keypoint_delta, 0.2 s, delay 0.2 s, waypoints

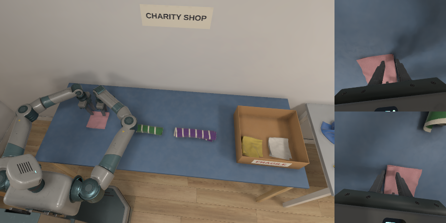R -519 1386 868, -13 99 -3, -11 -4 -99, 40. L -618 1387 878, 11 99 -5, 10 4 99, 39. Base. Camera 2245, -1 85 53, 100 2 0

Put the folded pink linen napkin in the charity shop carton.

R500517500501500500501500500 L500517500500501501500501500 B500500500
